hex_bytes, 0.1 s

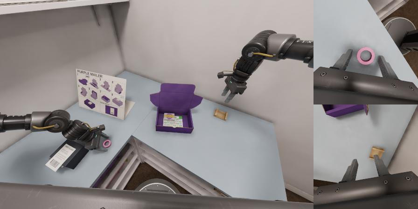R 403 426 439, 0 100 0, 8 0 100, 44. L -314 643 254, 34 94 6, 18 0 -98, 71. Base. Head 3 48. Camera 660, 0 74 67, 100 0 0

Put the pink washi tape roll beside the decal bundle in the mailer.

80080080080080080098C800800800800800800AEF800800800800800
